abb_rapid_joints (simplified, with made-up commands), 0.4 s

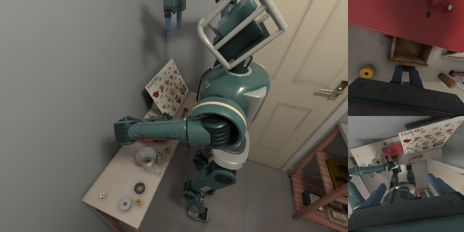R joints 160 27 -115 86 -31 107 -126, 327 -128 618, 0 0 -100, 0 -100 0, 110. L joints 80 16 -125 109 56 -47 -70, 319 -1 29, 7 -24 -97, 0 -97 24, 17. Torso joints 460. Base. Camera 44 593 839, 26 -67 -69, -93 -37 0
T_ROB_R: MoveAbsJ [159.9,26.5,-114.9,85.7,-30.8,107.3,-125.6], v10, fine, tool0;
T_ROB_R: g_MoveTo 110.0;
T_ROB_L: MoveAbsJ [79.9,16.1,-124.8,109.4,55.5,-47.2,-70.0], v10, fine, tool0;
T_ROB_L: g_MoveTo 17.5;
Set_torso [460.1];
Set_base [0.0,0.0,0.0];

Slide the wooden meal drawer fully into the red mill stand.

T_ROB_R: MoveAbsJ [159.8,26.5,-114.9,85.6,-30.8,107.3,-125.7], v10, fine, tool0;
T_ROB_L: MoveAbsJ [81.5,15.6,-124.5,103.5,61.6,-44.3,-77.3], v100, fine, tool0;
T_ROB_L: g_MoveTo 8.8;
Set_base [-0.1,0.1,0.0];
